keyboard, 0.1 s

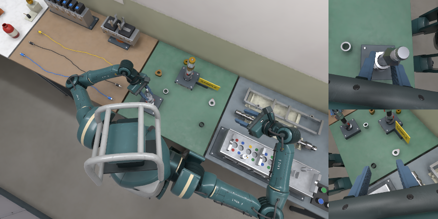R 353 876 215, -48 72 51, 73 -1 69, 52. L -83 1017 364, 45 82 -35, -62 0 -79, 31. Base. Camera 1162, 0 96 27, 100 0 0

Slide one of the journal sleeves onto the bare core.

L> z17
